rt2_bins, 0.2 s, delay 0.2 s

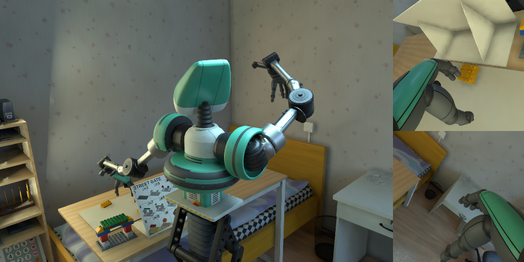R 529 -20 675, 0 0 -100, 100 0 0, 96, tips 15 -12 123, 21 106 124, 4 106 125, -13 107 122, -28 104 102. L -5 659 130, 0 -1 -100, -65 76 -1, 75, tips 15 -2 124, 24 -91 125, 6 -92 125, -10 -40 66, -22 -39 60. Base. Camera -883 -835 971, 68 68 -27, 70 -71 -4

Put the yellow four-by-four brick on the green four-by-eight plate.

0 128 128 128 128 128 128 0 128 128 128 128 128 128 128 128 128 128 128 128 128 128 128 138 117 122 129 129 98 57 128 128 128 128 128 128 128 128 128 128 128 128 128 128 128 128 128 128
